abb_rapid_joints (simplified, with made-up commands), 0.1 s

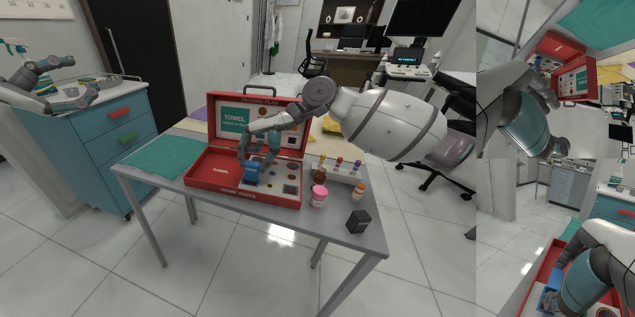R joints 108 51 -65 102 116 -65 -18, 693 -97 106, -28 28 -92, 38 91 16, 22, tips 22 28 153, 23 86 155, 9 54 84. L joints 101 73 -47 99 -36 59 -20, 779 318 337, 62 -73 27, 31 55 77, 52, tips 21 -22 153, 30 -94 155, 6 -94 154. Torso joints 276. Base. Head -6 36. Camera 266 -9 441, 80 -9 -59, -11 -99 0
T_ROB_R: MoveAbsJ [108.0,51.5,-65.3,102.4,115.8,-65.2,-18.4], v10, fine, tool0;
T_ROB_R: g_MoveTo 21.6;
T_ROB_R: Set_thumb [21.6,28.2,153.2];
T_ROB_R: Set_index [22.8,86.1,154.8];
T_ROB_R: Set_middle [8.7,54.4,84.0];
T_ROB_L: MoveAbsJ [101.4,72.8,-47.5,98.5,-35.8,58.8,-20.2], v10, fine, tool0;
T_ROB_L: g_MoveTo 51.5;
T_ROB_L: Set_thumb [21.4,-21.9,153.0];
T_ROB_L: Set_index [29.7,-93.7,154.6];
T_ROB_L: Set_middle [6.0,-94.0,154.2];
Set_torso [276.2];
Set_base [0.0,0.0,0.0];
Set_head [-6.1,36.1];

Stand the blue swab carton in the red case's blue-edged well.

T_ROB_R: MoveAbsJ [107.8,51.2,-65.2,102.1,115.9,-65.5,-19.0], v30, fine, tool0;
T_ROB_R: g_MoveTo 6.8;
T_ROB_R: Set_thumb [22.3,33.8,152.4];
T_ROB_R: Set_index [23.4,80.8,154.0];
T_ROB_R: Set_middle [8.6,54.4,84.5];
T_ROB_L: MoveAbsJ [101.4,72.8,-47.5,98.5,-35.8,58.8,-20.3], v10, fine, tool0;
T_ROB_L: g_MoveTo 52.0;
T_ROB_L: Set_thumb [21.6,-22.1,153.1];
T_ROB_L: Set_index [29.7,-93.9,154.6];
T_ROB_L: Set_middle [6.0,-94.2,154.3];
Set_base [0.0,-0.2,0.0];
